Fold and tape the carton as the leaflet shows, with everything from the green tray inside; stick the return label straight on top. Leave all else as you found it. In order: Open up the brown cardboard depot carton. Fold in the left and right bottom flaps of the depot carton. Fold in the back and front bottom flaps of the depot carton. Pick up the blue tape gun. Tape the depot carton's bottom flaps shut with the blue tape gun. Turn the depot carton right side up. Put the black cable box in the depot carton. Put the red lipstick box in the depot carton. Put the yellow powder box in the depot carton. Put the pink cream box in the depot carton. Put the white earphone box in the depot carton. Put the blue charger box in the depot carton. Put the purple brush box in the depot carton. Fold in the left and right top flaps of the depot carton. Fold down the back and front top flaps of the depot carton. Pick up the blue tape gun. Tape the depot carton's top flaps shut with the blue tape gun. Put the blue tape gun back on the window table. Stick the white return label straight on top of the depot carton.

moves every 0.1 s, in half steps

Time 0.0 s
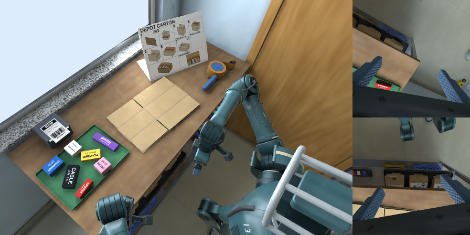C555 R543714343499600500465500406110e584671406 L475706283500600501465501406110e506662216

R500500500500500500491 L500500500500500500496
R485502494494506503500 L492502503500484500500
R462506488483516507482 L481506507502460498496
R447508484477524508500 L473508510503446495500
R442508481475526508473 L472508513503444495496
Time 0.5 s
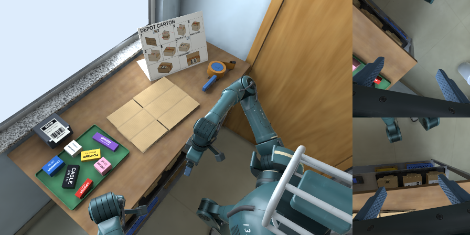C555 R534715340494599487453486413097e583674406 L470707285502600502496502400099e505663218

R444508480475524510500 L474508512504442497500
R445506482475524510482 L474508512504442497496e499496518
R443506483475524510500 L472508513503444495500
R442508481475524510491 L472508513503444495496
R444510480475524510500e497516505 L471512511502442498500
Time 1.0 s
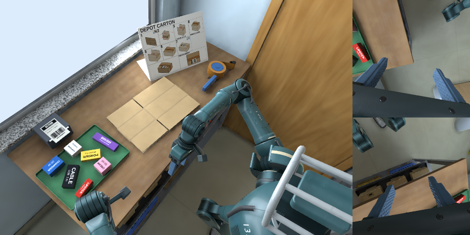C555 R518717335481592467437462432066e580679407 L463710288504600507549504413090e504663224

R443512483475526510490e497518505 L471514511502442498496
R443518485475526510500e494522503 L472518513504444497500
R443522485475524510490e492522501 L472524513503444495497
R443522483475524510500 L471526511503444495500
R443524483475524510491 L471528511502444498496
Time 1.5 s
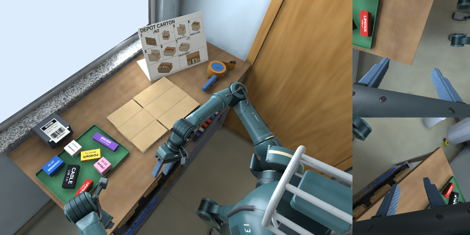C555 R504721330465581453429445457047e578685407 L455715291503599510585503447083e503665229

R443526485475524510500 L472528513502442498500
R443526485475524510491 L472526513504442497496
R443524485475526510500 L471526511504442497500
R441524487475526510500 L471528511504442497500
R458518490481518507500 L479522509502460498500
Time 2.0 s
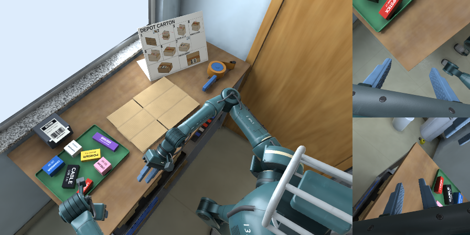C555 R487729325446564445428431491030e573693406 L447723294499599514600500505075e501669233

R483508495 L490508504500484498500
L498500500500496500500
hold
hold
B501500497
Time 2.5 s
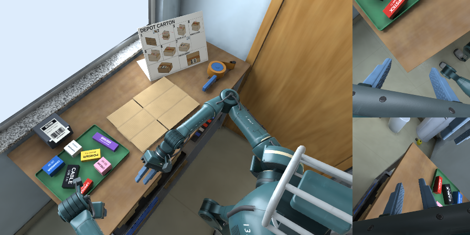C555 R486729325445562445428431494030e573694406 L446724294499599514600500509075e500670235

B503500489
L500500500 B506501478
B509501467
L500500500 B511501457
B513502449
